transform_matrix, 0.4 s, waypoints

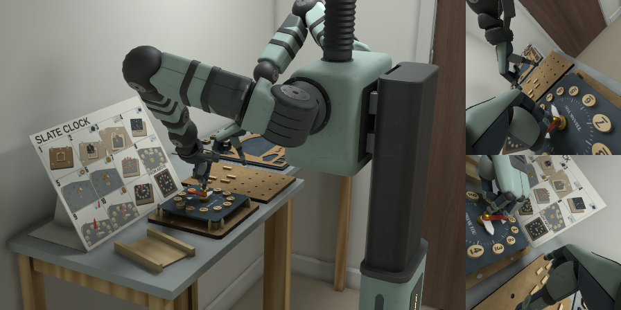R 423 -174 100, -1 -1 -100, 97 26 -1, 59, tips 12 -11 103, 12 85 105, 5 36 62, -8 34 55. L 408 -26 82, 1 -1 -100, -17 99 -1, 0, tips 18 -37 67, 15 -38 104, 5 -36 62, -8 -34 55. Base. Camera -424 1337 741, 45 -83 -34, -88 -48 0
right matrix: -0.257 0.966 -0.011 0.423 0.966 0.257 -0.007 -0.174 -0.004 -0.013 -1.000 0.100; gripper: 0.059; thumb: 0.012 -0.011 0.103; index: 0.012 0.085 0.105; middle: 0.005 0.036 0.062; ring: -0.008 0.034 0.055
left matrix: -0.985 -0.170 0.013 0.408 -0.170 0.985 -0.011 -0.026 -0.011 -0.013 -1.000 0.082; gripper: 0.000; thumb: 0.018 -0.037 0.067; index: 0.015 -0.038 0.104; middle: 0.005 -0.036 0.062; ring: -0.008 -0.034 0.055
base: 0.000 0.000 0.000

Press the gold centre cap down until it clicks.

right matrix: -0.256 0.967 -0.008 0.423 0.967 0.256 -0.002 -0.175 0.001 -0.008 -1.000 0.099; index: 0.013 0.088 0.104
left matrix: -0.983 -0.183 0.012 0.409 -0.183 0.983 -0.008 -0.022 -0.011 -0.010 -1.000 0.070; index: 0.014 -0.040 0.105; ring: -0.008 -0.034 0.056
